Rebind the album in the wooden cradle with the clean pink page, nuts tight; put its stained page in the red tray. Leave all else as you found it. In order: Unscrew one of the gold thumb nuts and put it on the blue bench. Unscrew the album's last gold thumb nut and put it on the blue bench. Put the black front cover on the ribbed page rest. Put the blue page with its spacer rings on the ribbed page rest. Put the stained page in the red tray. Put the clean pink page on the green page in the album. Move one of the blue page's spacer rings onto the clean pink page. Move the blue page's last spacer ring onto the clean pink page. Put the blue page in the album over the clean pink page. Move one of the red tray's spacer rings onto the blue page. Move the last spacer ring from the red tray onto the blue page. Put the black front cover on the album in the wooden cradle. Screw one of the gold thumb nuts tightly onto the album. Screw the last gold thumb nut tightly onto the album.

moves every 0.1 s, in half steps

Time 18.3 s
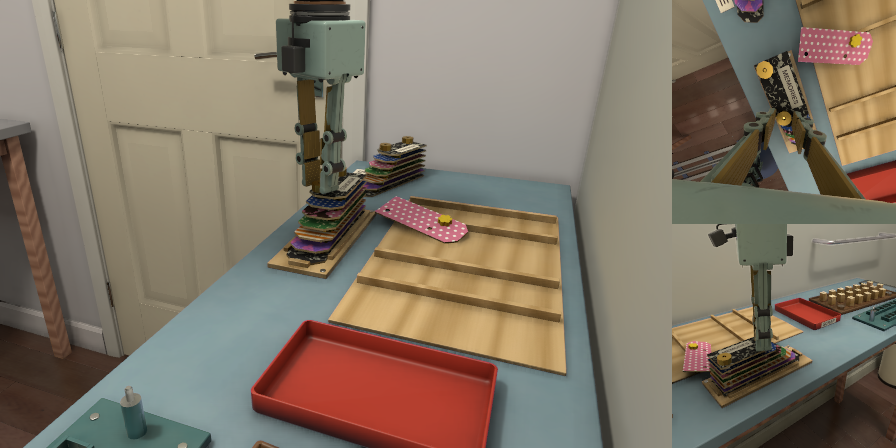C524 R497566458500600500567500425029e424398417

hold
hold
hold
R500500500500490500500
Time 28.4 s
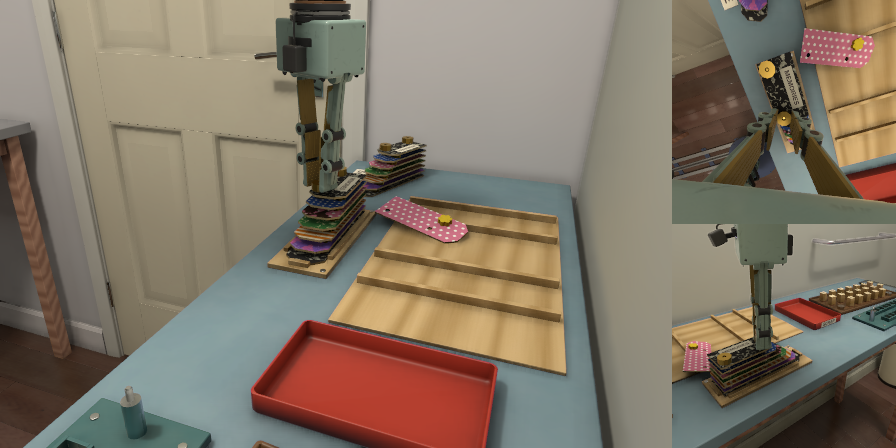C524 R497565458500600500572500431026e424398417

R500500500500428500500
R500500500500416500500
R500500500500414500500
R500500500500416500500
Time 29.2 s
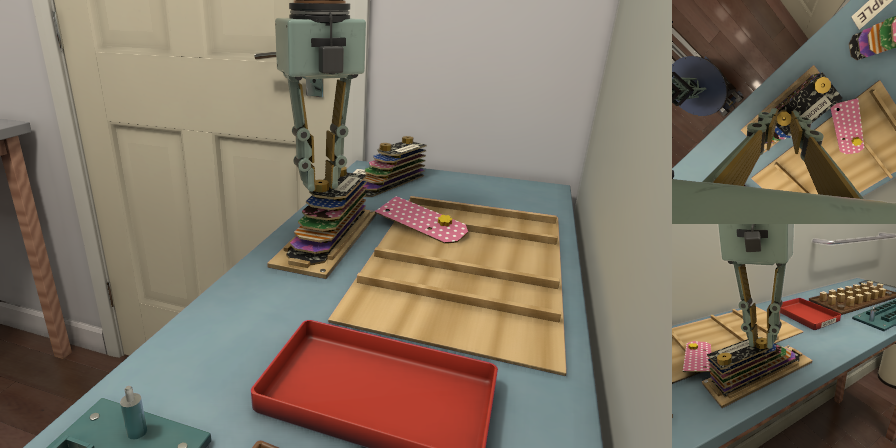C524 R497565458500600500591500542026e424398417

R500500500500416500500
R500500500500416500500
R500500500500416500500
R500500500500416500500
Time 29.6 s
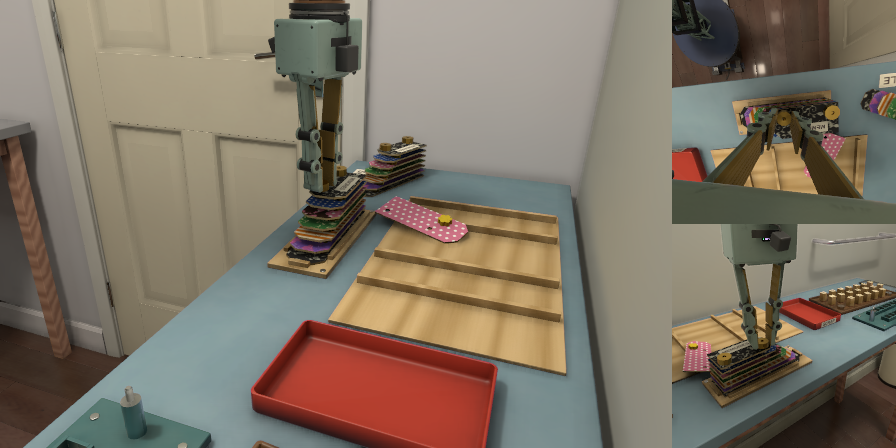C524 R497565458500600500550500586026e423398417

R500500500500416500500
R500500500500416500500
R500500500500416500500
R500500500500416500500
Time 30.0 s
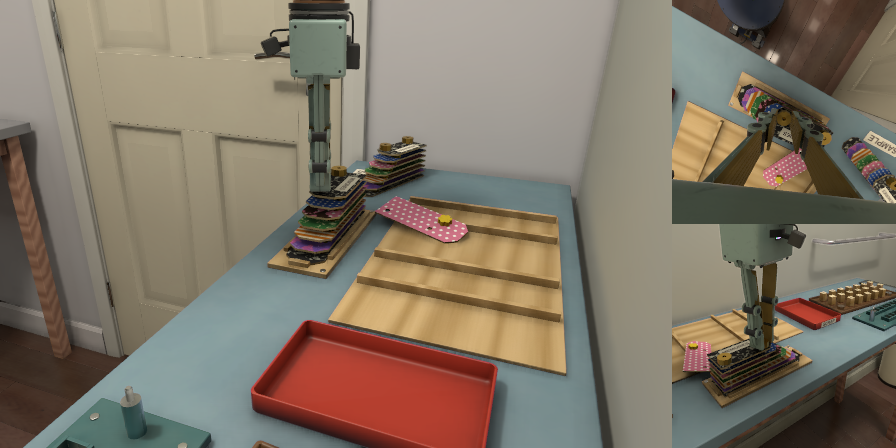C524 R497565458500600500500500600026e423397417

R500500500500416500500
R500500500500416500500
R500500500500414500500
R500500500500414500500
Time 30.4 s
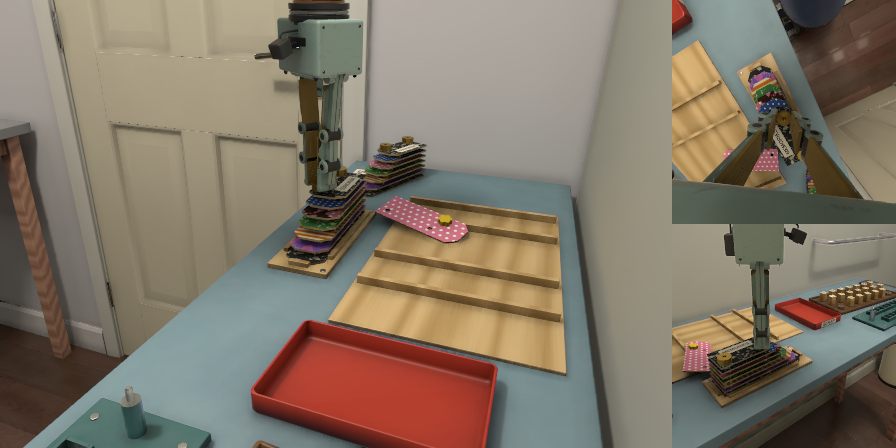C524 R497565458500600500436500577026e423397417

R500500500500416500500
R500500500500416500500
R500500500500416500500
R500500500500416500500
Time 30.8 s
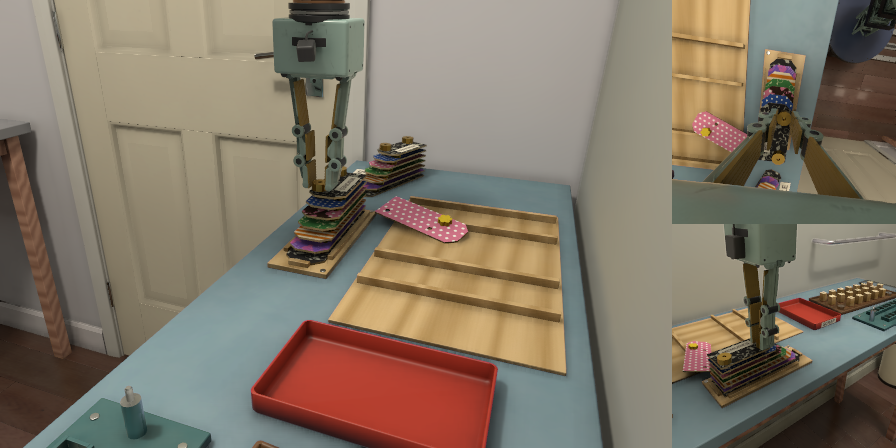C524 R497565458500600500404500527026e423397417

R500500500498416501500
R500500500498416501500
R500500500500416500500
R499500498500416500500
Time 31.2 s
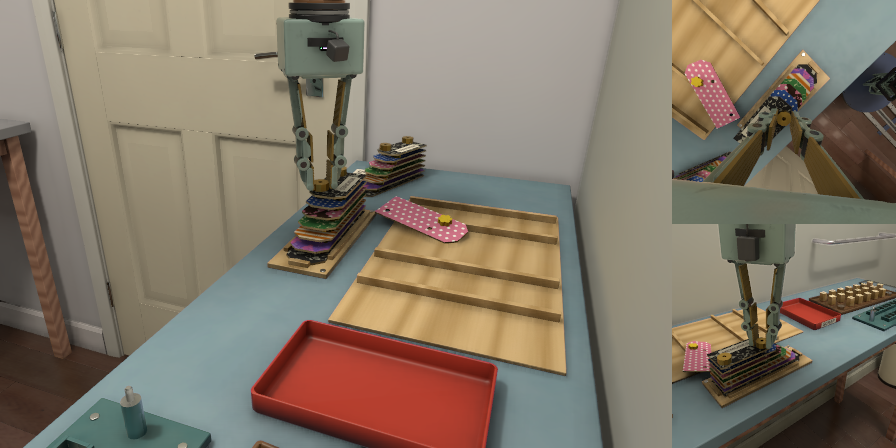C524 R497565458500600500403500475026e423397417

R500500500500416500500
R500500500500416500500
R500500500500416500500
R500500500500416500500
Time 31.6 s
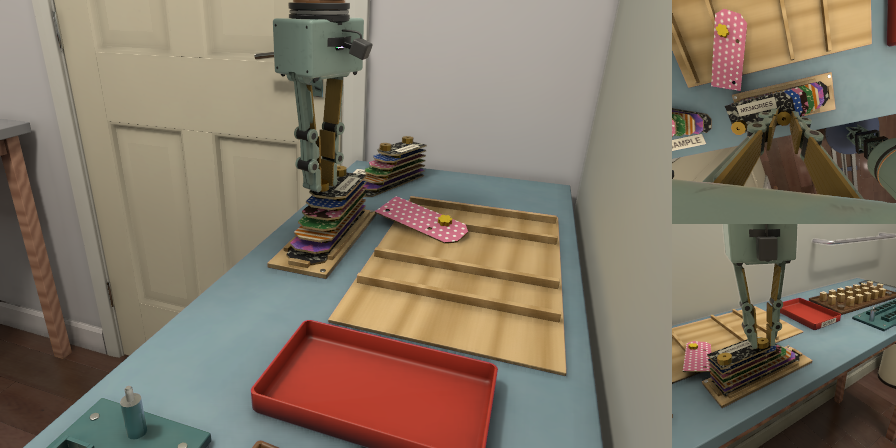C524 R497565458500600500441500419026e423397417

R500500500500416500500
R500500500500414500500
R500500500500416500500
R500500500500416500500
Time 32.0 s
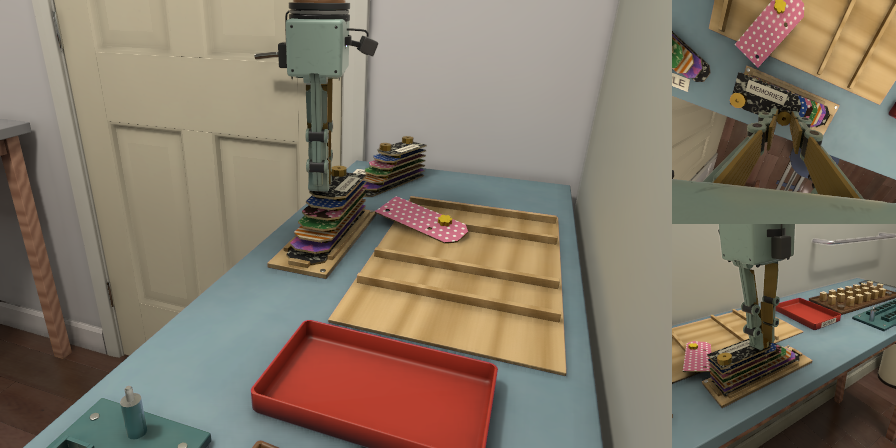C524 R497565458500600500497500400026e423397417

R500500500500422500500
R500500500500448500500
hold
hold
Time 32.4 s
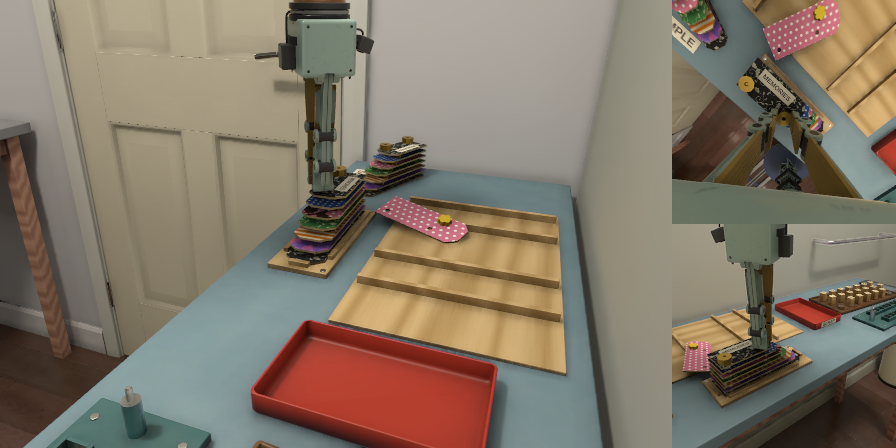C524 R497565458500600500528500404026e423397417

hold
R500500500500500500511
hold
hold
hold
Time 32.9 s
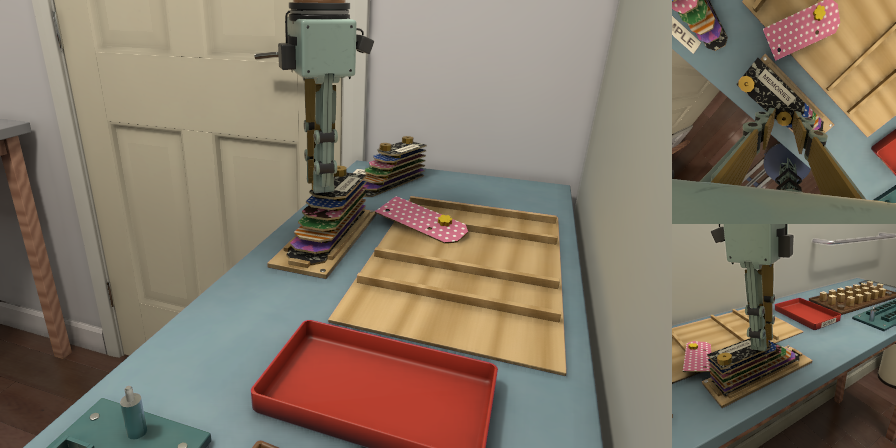C524 R497565458500600500528500404037e423397417

hold
hold
R500500500500518500500
R500500500500550500500
R500500500500576500500
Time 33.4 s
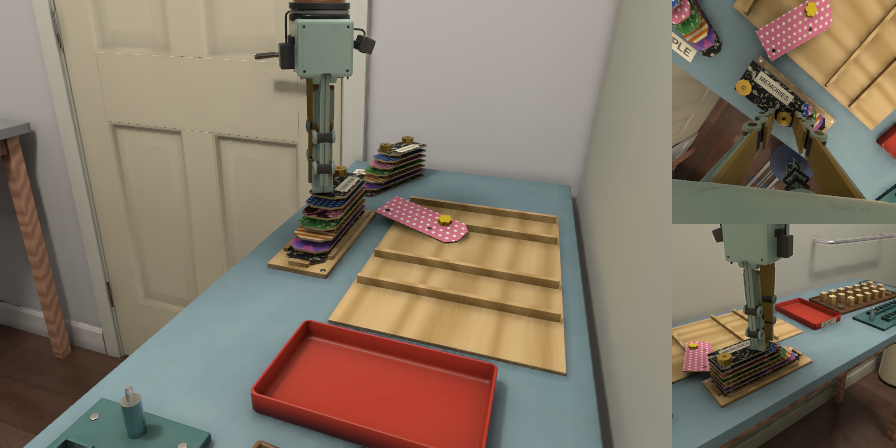C524 R497565458500600500513500401037e423397417

R500500500500584500500
R500500500500584500500
R500500500500584500500
R500500500500586500500
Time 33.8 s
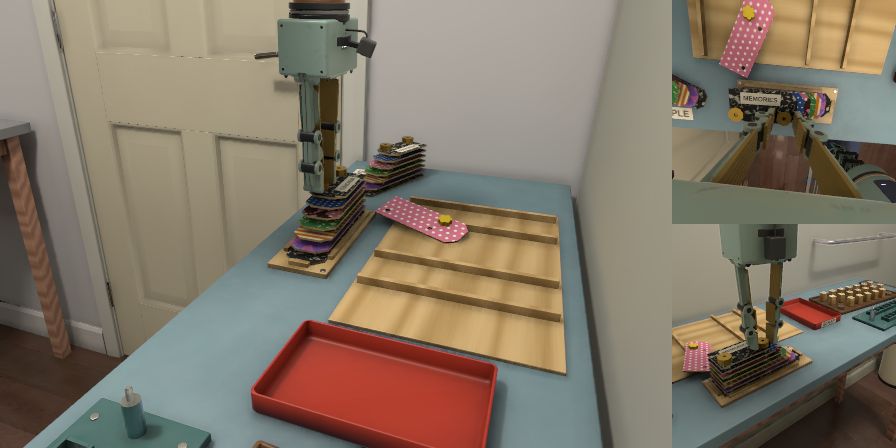C524 R497565458500600500454500411037e423397417

R500500500500584500500
R500500500500584500500
R500500500500584500500
R500500500500584500500
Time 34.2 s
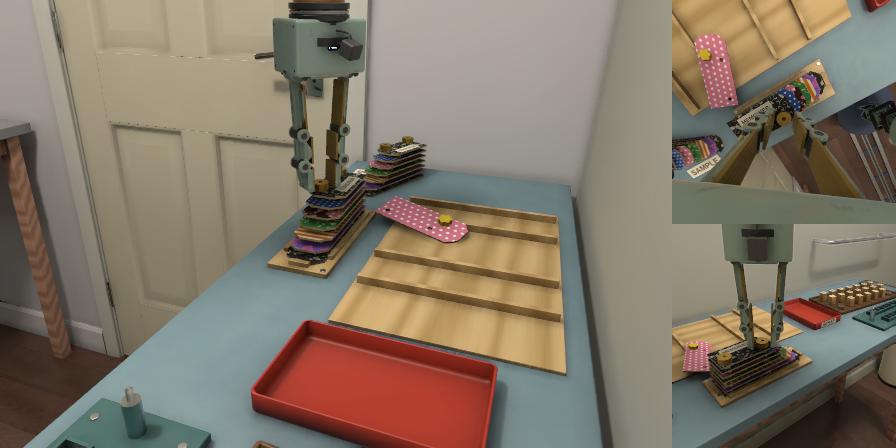C524 R497565458500600500411500454037e423397417

R500500500500584500500
R500500500500584500500
R500500500500584500500
R500500500500584500500
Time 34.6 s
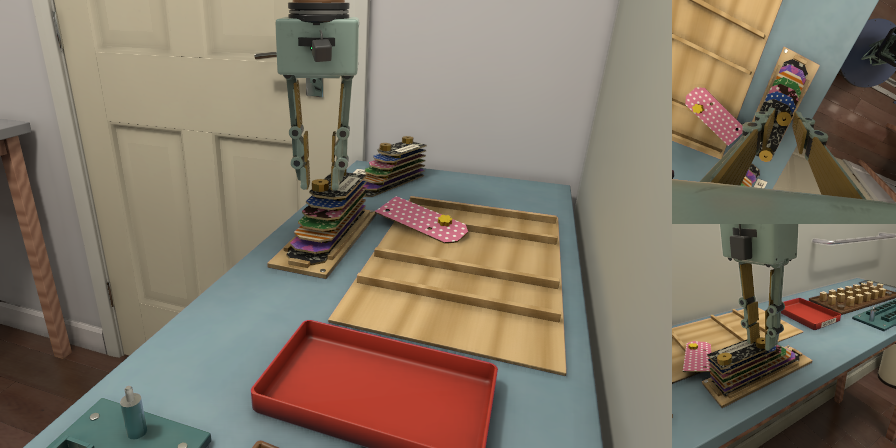C524 R497565458500600500400500505037e423397417

R500500500500584500500
R500500500500584500500
R500500500500584500500
R500500500501584502500
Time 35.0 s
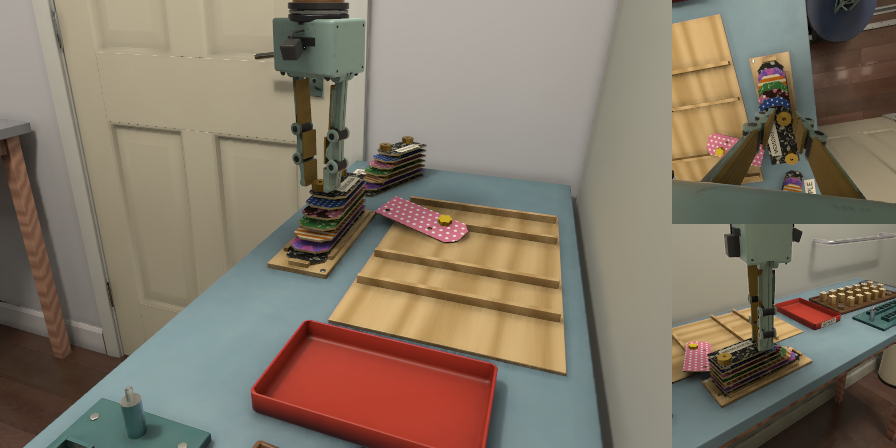C524 R497565458501600500421500561037e423397417

R500500500501584502500
R500500500500586500500
R500500500500586500500
R500500500500584500500
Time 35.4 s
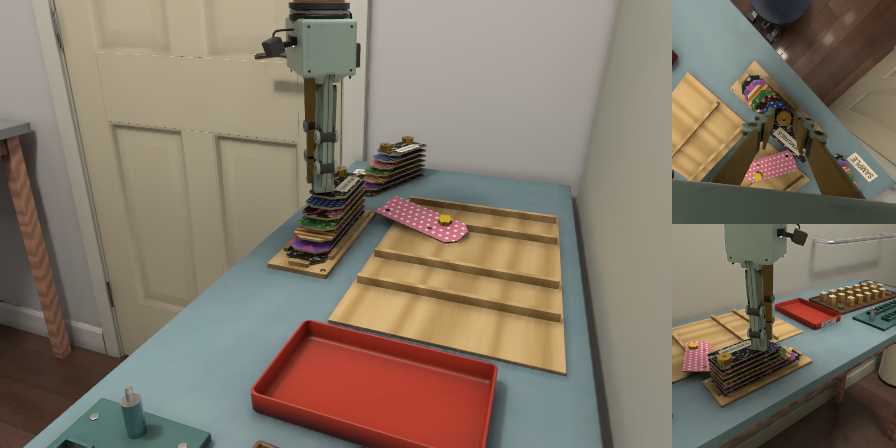C524 R497565458500600500478500597037e423397417

R500500500500584500500
R498500501500584500500
R500500500500584500500
R500500500500584500500
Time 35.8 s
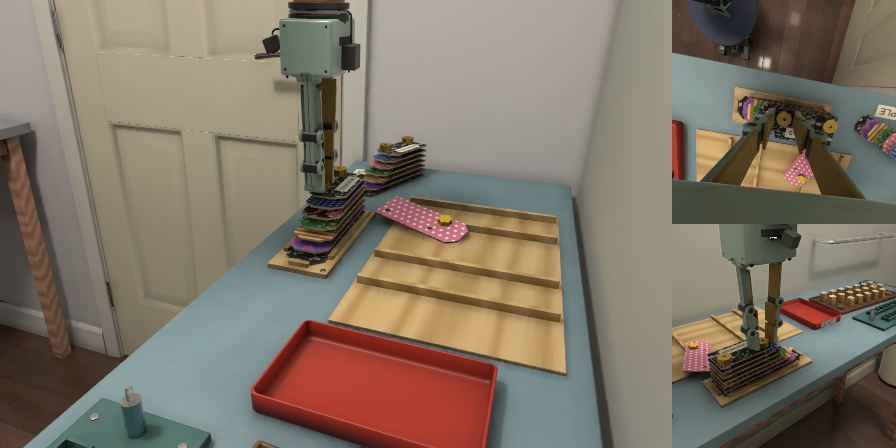C524 R497565458500600500530500595037e423397417

R500500500500584500500
R500500500500584500500
R500500500500584500500
R500500500500584500500
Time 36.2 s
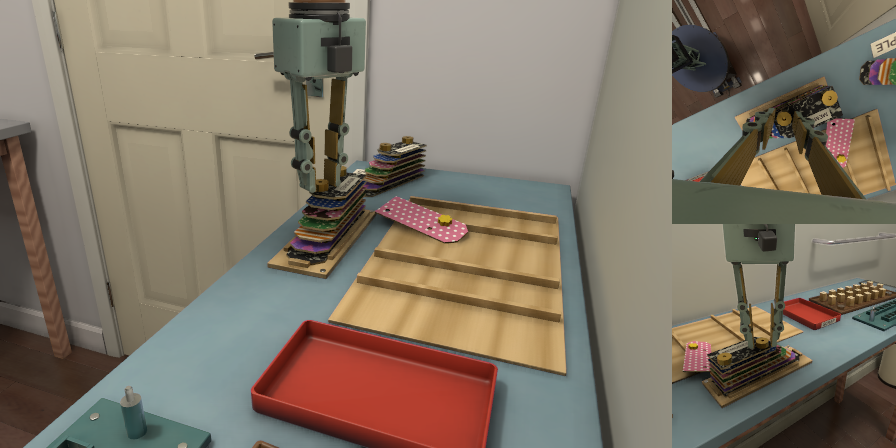C524 R497565458500600500583500555037e423397417

R500500500500584500500
R500500500500584500500
R500500500500584500500
R500500500500584500500
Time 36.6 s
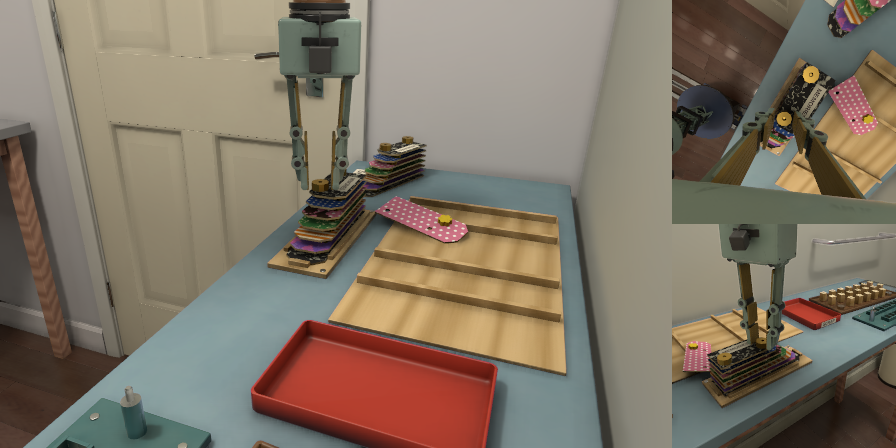C524 R497565458500600500600500505037e423397417

R500500500500584500500
R500500500500584500500
R500500500500584500500
R500500500500576500500
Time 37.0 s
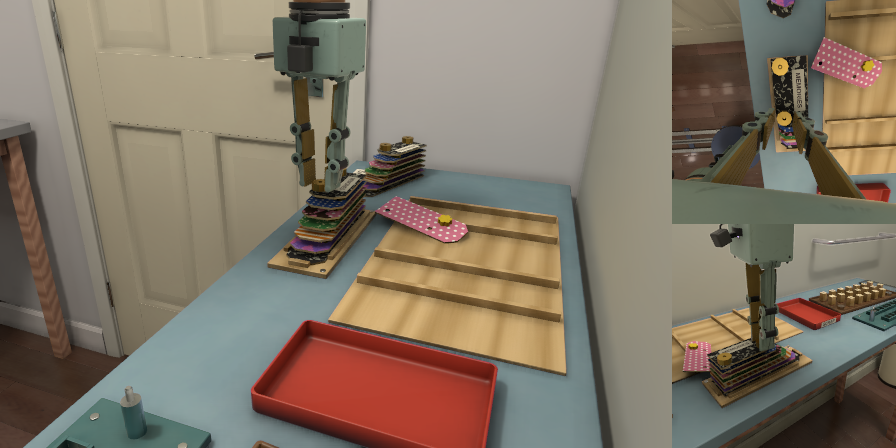C524 R497565458500600500581500441037e423397417

R500500500500546500500
R500500500500516500500
R500500500500502500500
R500500500500500500480
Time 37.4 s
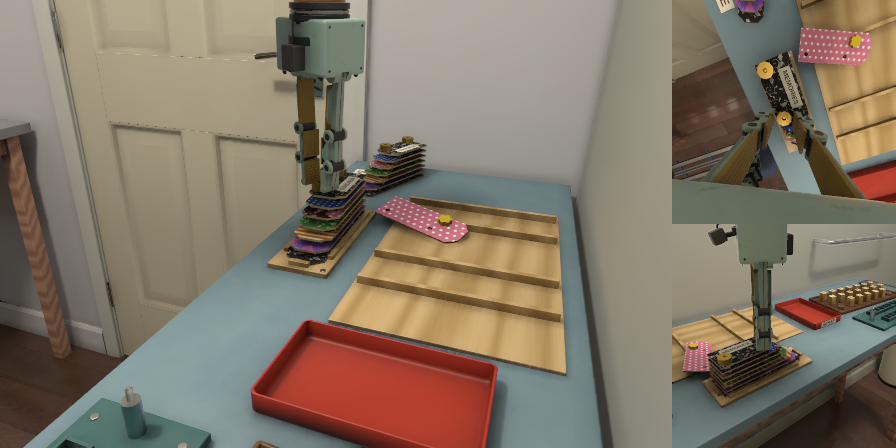C524 R497565458500600500567500425037e423397417

hold
hold
hold
hold
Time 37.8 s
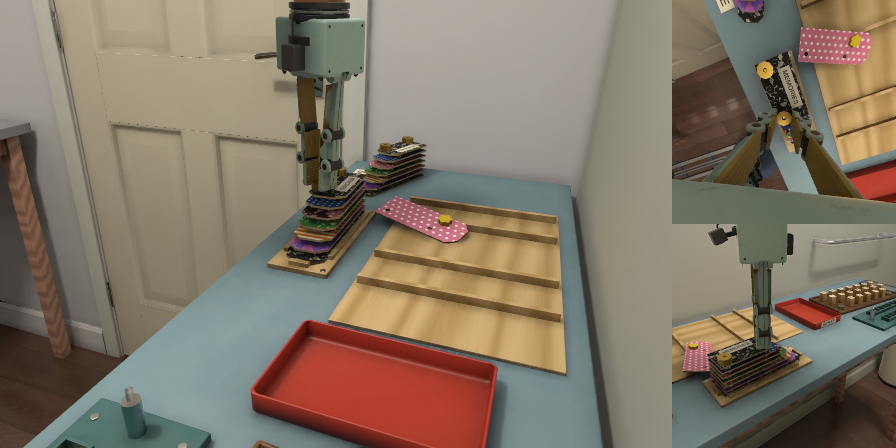C524 R497565457500600500567500425028e423397417

hold
R501500502500492500500
R501500502500462500500
R500500500500432500500
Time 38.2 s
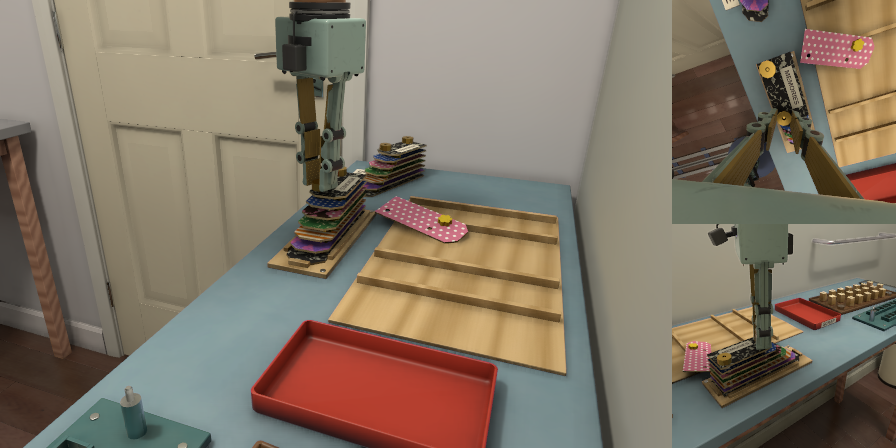C524 R497565458500600500574500433027e423397417

R500500500500418500500
R500500500500416500500
R500500500500416500500
R500500500500416500500
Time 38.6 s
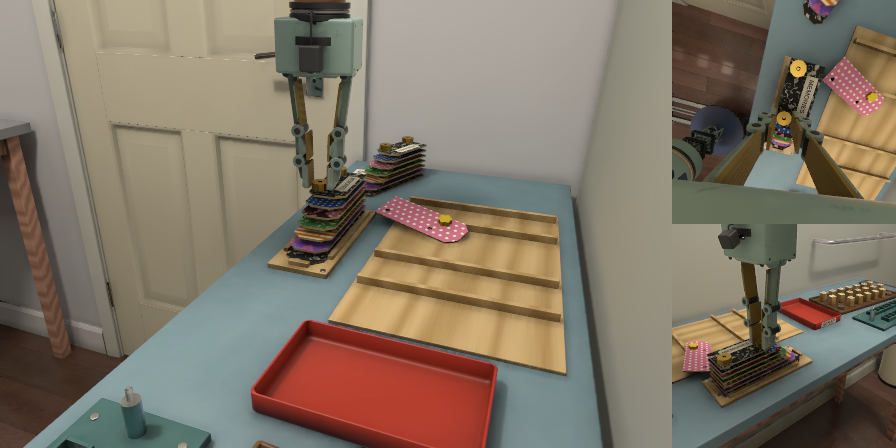C524 R497565458500600500599500486027e423397417

R500500500500416500500
R500500500500416500500
R500500500500416500500
R500500500500416500500
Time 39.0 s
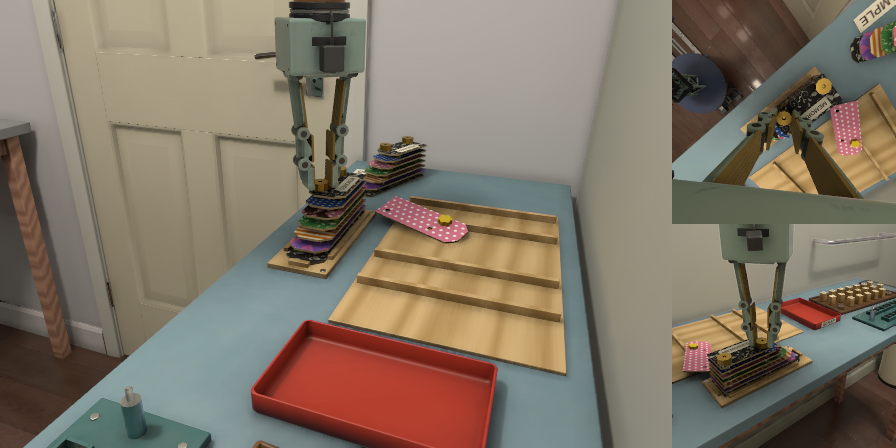C524 R497565458500600500589500545027e423397417

R500500500500416500500
R500500500500416500500
R500500500500416500500
R500500500500416500500
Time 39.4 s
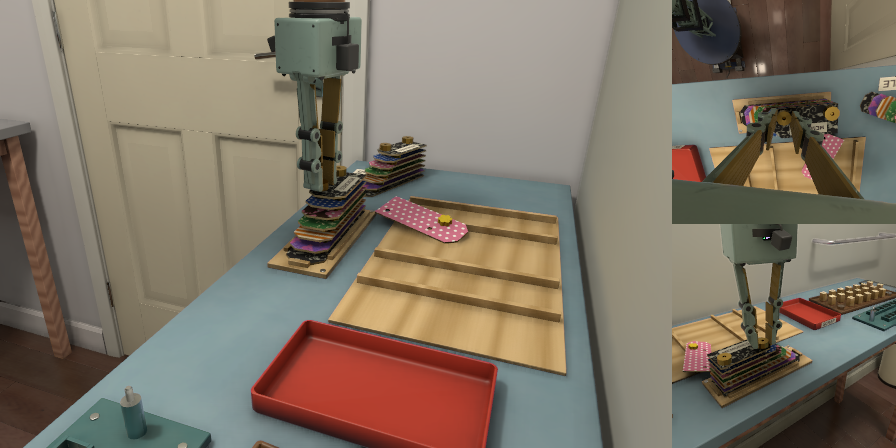C524 R497565458500600500554500584027e423397417

R500500500500416500500
R500500500500416500500
R500500500500416500500
R499500498500416500500
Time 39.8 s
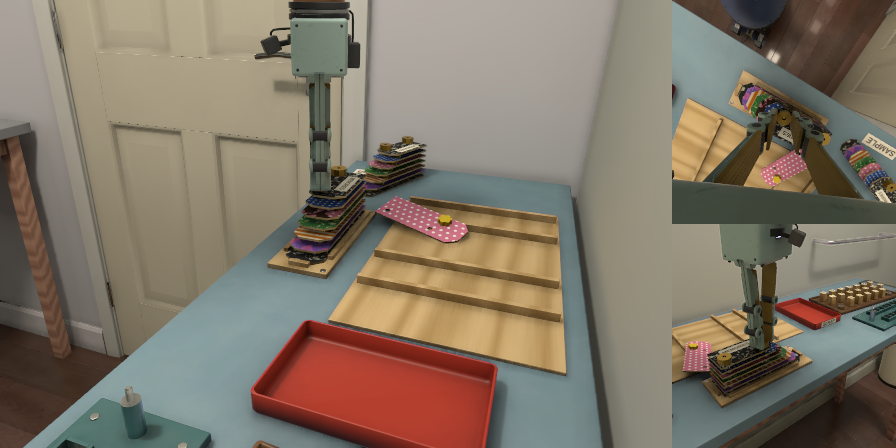C524 R497565458500600500489500599027e423397417

R499500498500416500500
R500500500500416500500
R500500500500414500500
R500500500500416500500
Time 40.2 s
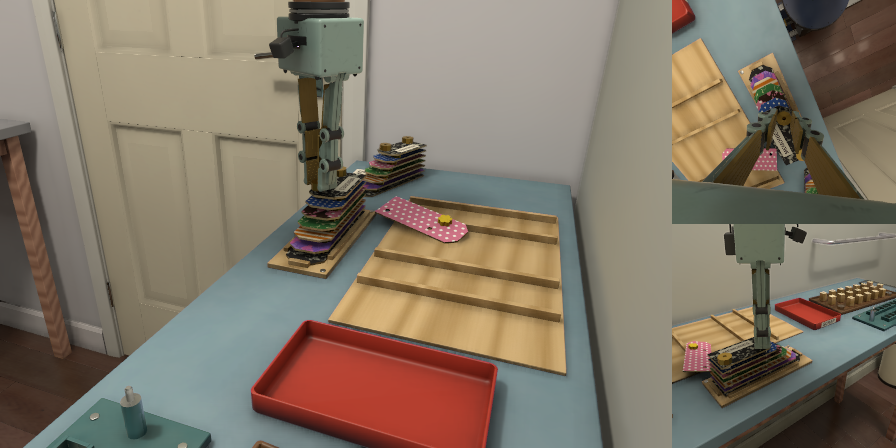C524 R497565458500600500440500580027e423397417

R500500500500416500500
R500500500500416500500
R500500500500416500500
R500500500500416500500
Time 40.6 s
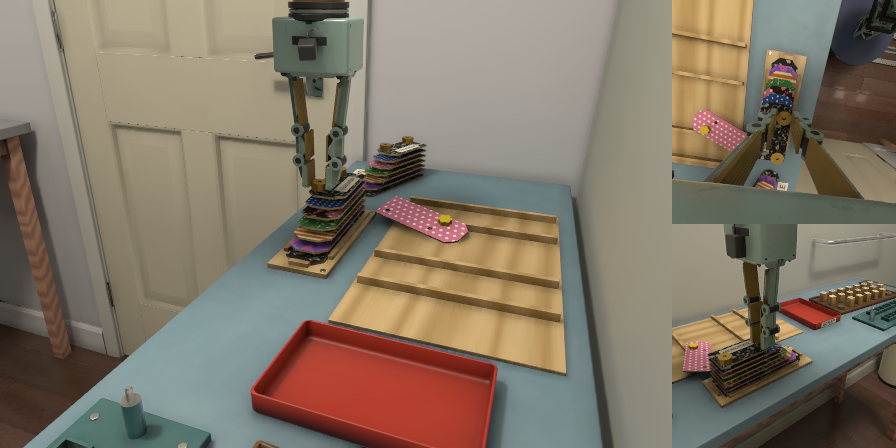C524 R497565458500600500403500524027e423397417

R500500500500416500500
R500500500500416500500
R500500500500416500500
R500500500500414500500
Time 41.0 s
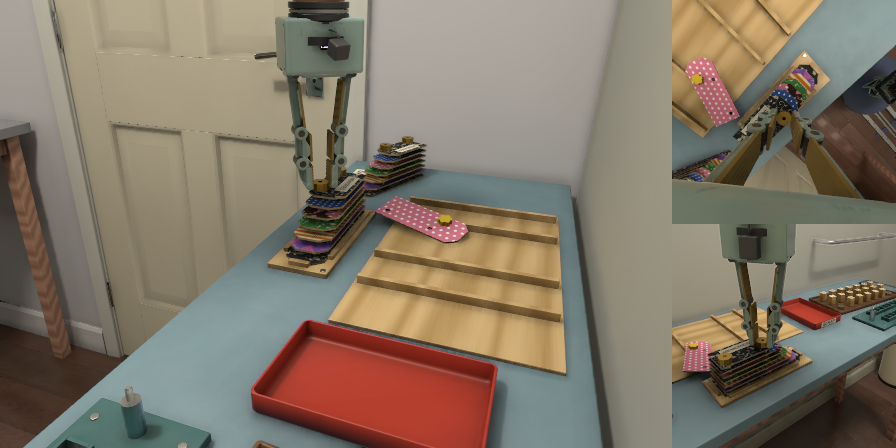C524 R497565458500600500406500465027e423397417

R501500502500416500500
R501500502500416500500
R500500500500416500500
R500500500500416500500
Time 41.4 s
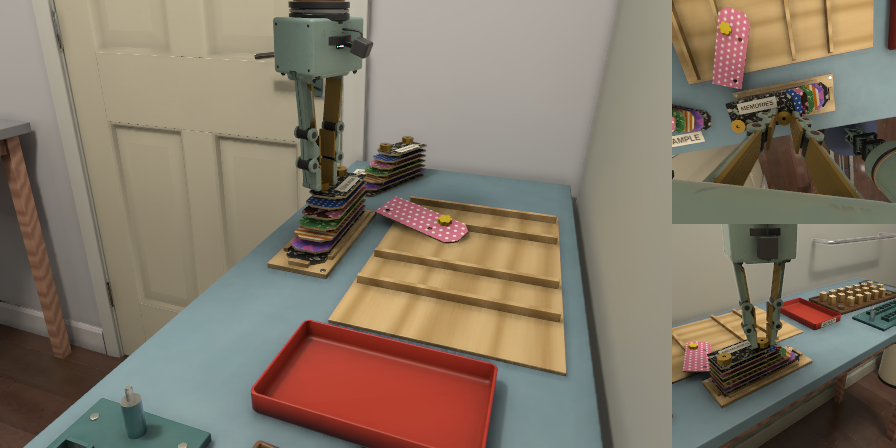C524 R497565458500600500437500422027e423397417

R500500500500416500500
R500500500500416500500
R500500500500416500500
R500500500500416500500
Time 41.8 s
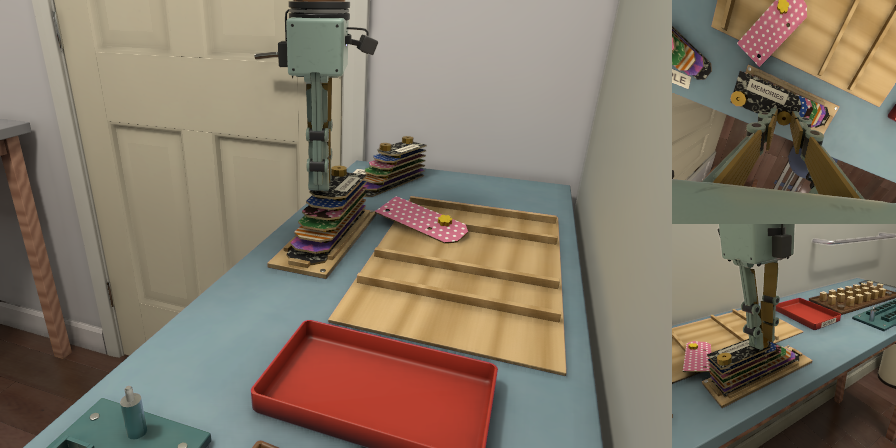C524 R497565458500600500500500400027e423397417

R500500500500438500500
hold
hold
R500500500500500500500
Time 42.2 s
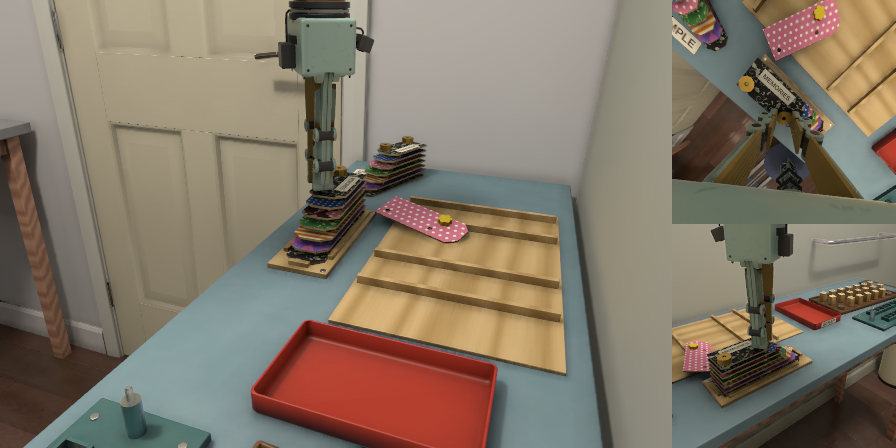C524 R497565458500600500527500404027e423397417

hold
R500500500500500500510
hold
hold
hold
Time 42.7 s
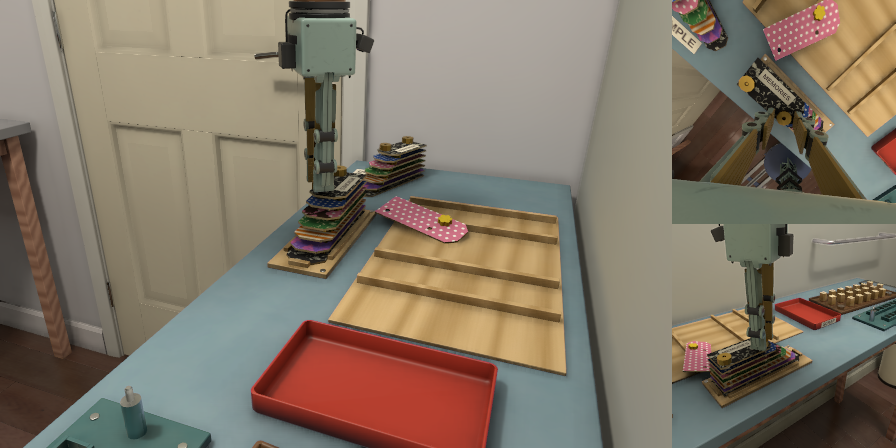C524 R497565458500600500528500404038e423397417

hold
R500500500500524500500
R500500500500558500500
R500500500500580500500
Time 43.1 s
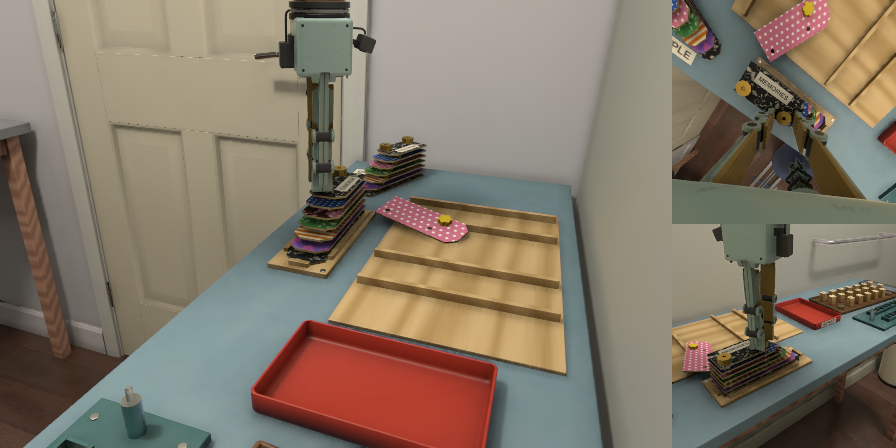C524 R497565458500600500517500401038e423397417

R500500500500584500500
R500500500500584500500
R500500500498584501500
R500500500498584501500
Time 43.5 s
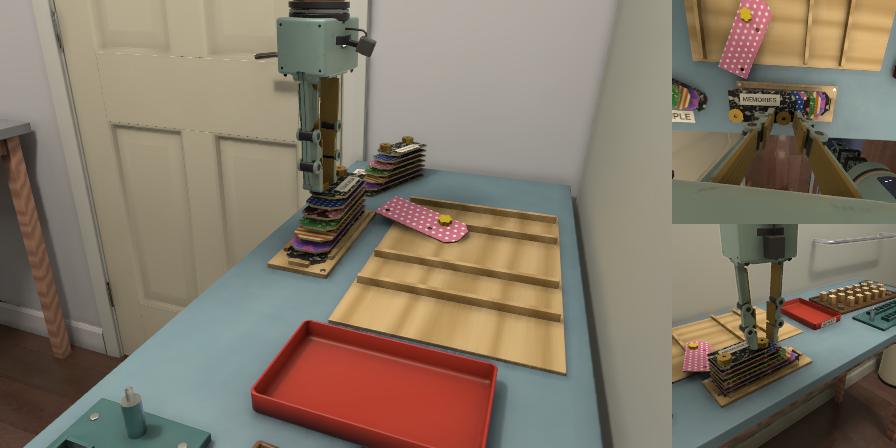C524 R497565458500600500451500413038e423397417

R500500500500584500500
R500500500500584500500
R500500500500584500500
R500502500500584500500
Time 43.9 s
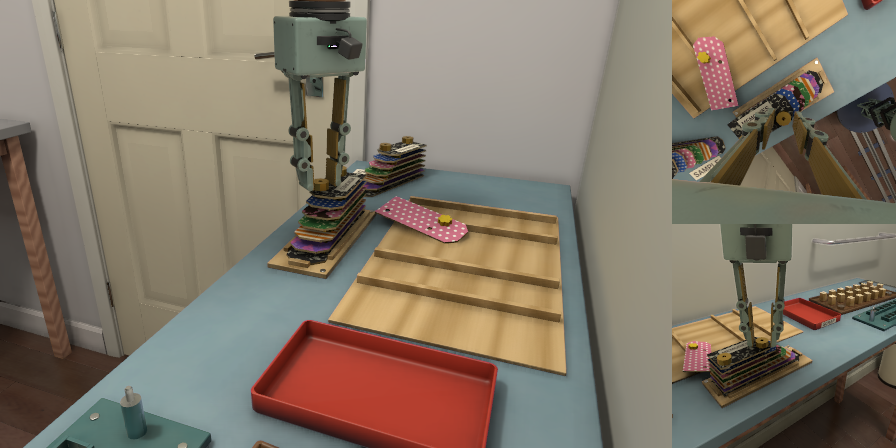C524 R497565458500600500410500456038e423397417

R499500498500584500500
R500500500500584500500
R501500502500584500500
R500500500500584500500
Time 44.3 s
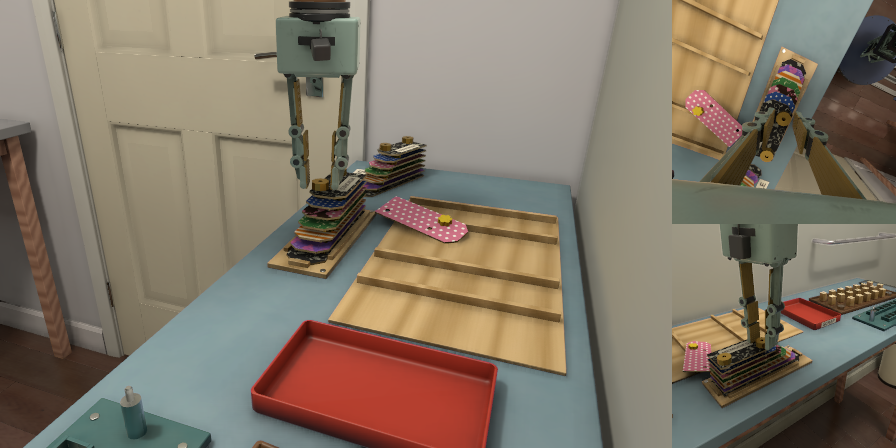C524 R497565458500600500401500515038e423397417

R500500500500584500500
R500500500500584500500
R500500500500584500500
R500500500500584500500
